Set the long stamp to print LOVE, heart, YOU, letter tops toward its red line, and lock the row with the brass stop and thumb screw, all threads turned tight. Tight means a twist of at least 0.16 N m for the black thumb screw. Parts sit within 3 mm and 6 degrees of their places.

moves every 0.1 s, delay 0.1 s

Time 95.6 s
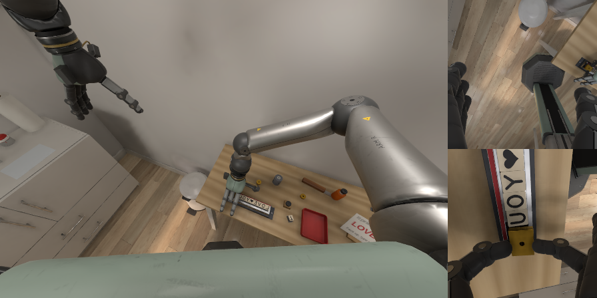C552 R507668315492598484461482410021t500479629i523587641m500518630r477590639e577559322 L416565339500600500600500504126t500576645i523426647m500426647r477426647e386487270

R501504499
R501502500
R501501501501500500500
R501500500505500498500
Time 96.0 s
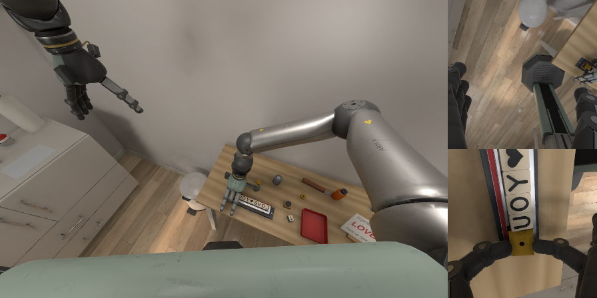C552 R507670316489597480461478411021t500479629i523587641m500518630r477590639e578561322 L416565339500600500600500504126t500576645i523426647m500426647r477426647e386487269

R501501498510500496500
R501503497514500494500
R502503496514500494500
R502501497508500497500
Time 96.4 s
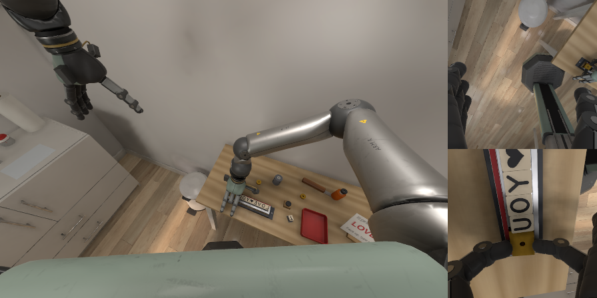C552 R508672316495600494460492409021t500480629i523587641m500519631r477590639e574561323 L416565339500600500600500504126t500576645i523426647m500426647r477426647e386487270

R501500498503500499500
hold
hold
R502500499
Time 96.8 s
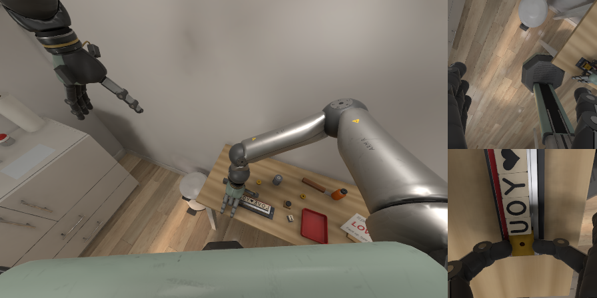C552 R508672315498600501460501408021t500479629i523587641m500519630r477590639e572561323 L416565339500600500600500504126t500576645i523426647m500426647r477426647e386487270

hold
R502500498
Re499496501
hold
hold
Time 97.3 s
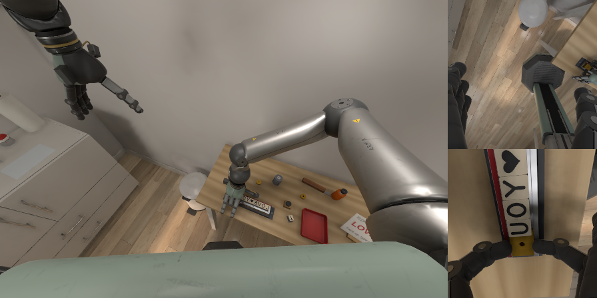C552 R508672315498600501460501408021t500479629i523587641m500519630r477590639e572561323 L416565339500600500600500504126t500576645i523426647m500426647r477426647e386487270

R500499499t500503499m500496499
Rt500501500m500499500r500501500
Rt500499500m500501500
hold
R501498499t500498500m500502500r500501500
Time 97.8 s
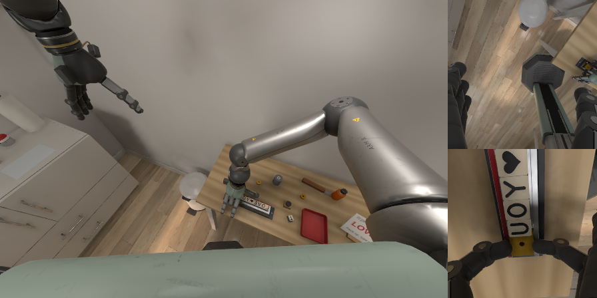C552 R508672315498600501460501408021t500479629i523587641m500519630r477590639e572560323 L416565339500600500600500504126t500576645i523426647m500426647r477426647e386487270

R501496499t500496500i500506496m500504500r500505497
R502487499500501500500t500495500i500510493m500505500r500508494
R507479498500506500500i500510493r500505496
R521482497500519500500i500509493m500503500
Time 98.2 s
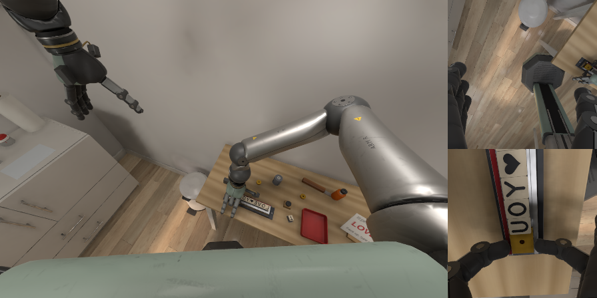C552 R509669315498600501459500409028t500476629i523591638m500522630r477593637e572559323 L416565339500600500600500504126t500576645i523426647m500426647r477426647e386487270

R536490494500532500500i500507494r500504497
R544496493500538500500t500499500
R545498493499540500500e544499483
R545499493499540500500i500504496r500504497
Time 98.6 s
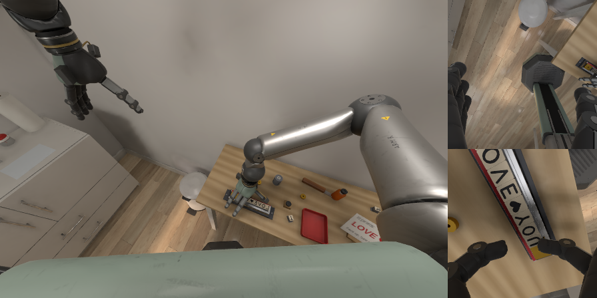C552 R522664313499600502426500433033t500474629i523599633m500525630r477597634e587557319 L416565339500600500600500504126t500576645i523426647m500426647r477426647e386487270

R543499493500540500500r500504496
R542499493500540500500r500504496
R543499492499540500500i500503498
R544499493499540500500e539495468
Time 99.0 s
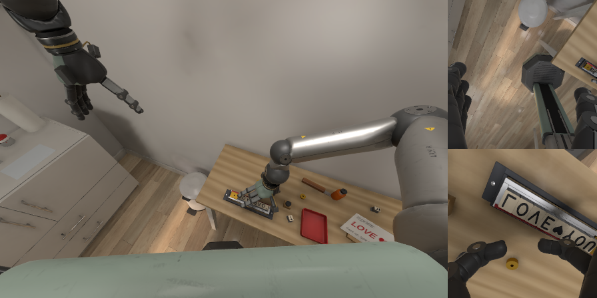C552 R541664310500600501401500489033t500473629i523599632m500525630r477600631e606557308 L416565339500600500600500504126t500576645i523426647m500426647r477426647e386487270

R544499493500540500500i500504496
R542500493500538500500i500502498
R540503493500536500500
R531507495500529500500
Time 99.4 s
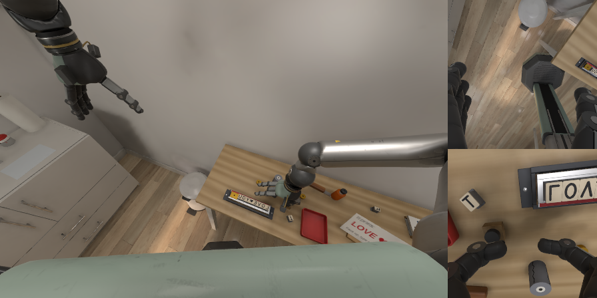C552 R560664308500600500412499548034t500473629i523602629m500525630r477602629e623556292 L416565339500600500600500504126t500576645i523426647m500426647r477426647e386487270

R522510496500520500500
R511507498500510499500
R503502499500503499500
R499499499
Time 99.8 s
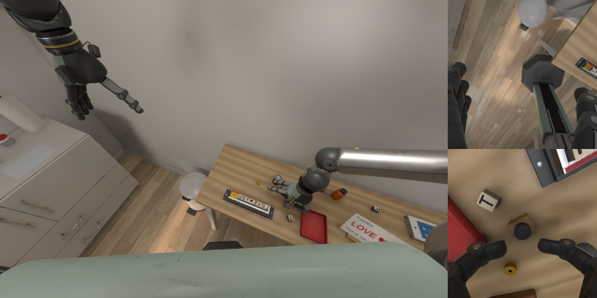C552 R570667306500600500432500574034t500473629i523603629m500525630r477602629e629557282 L416565339500600500600500504126t500576645i523426647m500426647r477426647e386487270

hold
hold
hold
R499499499
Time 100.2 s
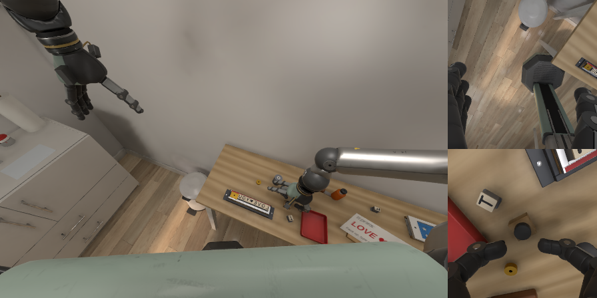C552 R570667306500600500433500574034t500473629i523603629m500525630r477602629e629557282 L416565339500600500600500504126t500576645i523426647m500426647r477426647e386487270

R498499500
hold
hold
hold
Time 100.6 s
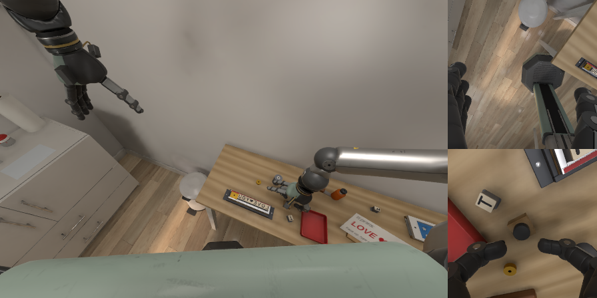C552 R570667306500600500432500574034t500473629i523603629m500525630r477602629e629557283 L416565339500600500600500504126t500576645i523426647m500426647r477426647e386487270

R501510499t500501500m500499500
R502520499t500502499i500499501m500497499r500499501
R501518499t500501500i500500501m500499500r500501500e496507505
R500511499t500502499i500499501m500498499r500499501e496503505
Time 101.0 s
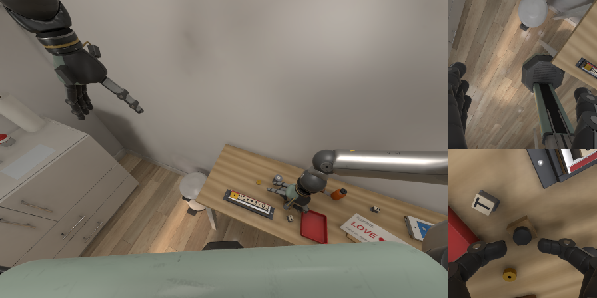C552 R570672306500600500432500574032t500474629i523602629m500524630r477602629e628559284 L416565339500600500600500504126t500576645i523426647m500426647r477426647e386487270

R500507499t500501500i500500499m500500501r500501500
R500505499
Ri500503497
Ri500502498r500501499
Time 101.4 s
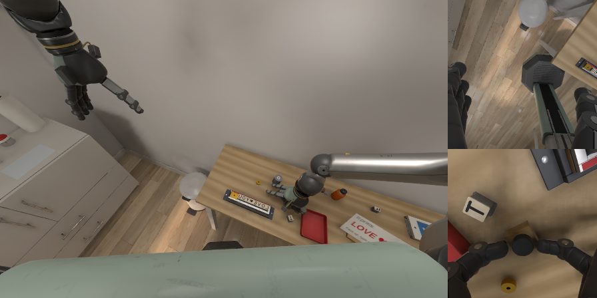C552 R570676306500600500432500574030t500475629i523600632m500523630r477601630e627561285 L416565339500600500600500504126t500576645i523426647m500426647r477426647e386487270

hold
Rm500501500
Rt500502500i500504497m500499500
Rt500505500m500495500
Rt500508500m500491500
Rt500501500m500499500
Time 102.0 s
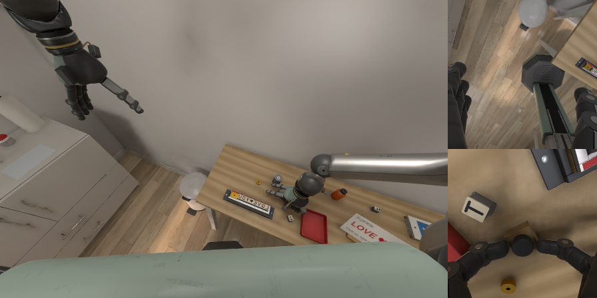C552 R570676306500600500432500574028t500476629i523601631m500522630r477603629e627561285 L416565339500600500600500504126t500576645i523426647m500426647r477426647e386487270

Rt500502499i500499501m500496498r500497502
Rt500504497i500494505m500493496r500494505
Rt500505497m500491496r500494505
Rt500506498i500494505m500492497r500494505
